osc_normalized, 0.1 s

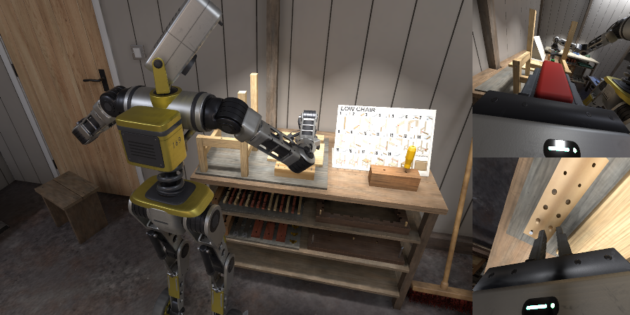R 458 -396 849, 0 -1 -100, 61 79 -1, 20. L 394 302 1028, 16 -99 3, -99 -16 0, 42. Base. Camera -750 -577 1620, 78 34 -53, 37 -93 -4

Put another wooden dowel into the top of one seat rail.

[0.004, 0.000, -0.037, 0.001, 0.003, -0.013, 0.63, 0.000, 0.000, 0.000, 0.000, 0.000, 0.000, 0.42, 0.000, 0.000, 0.000]
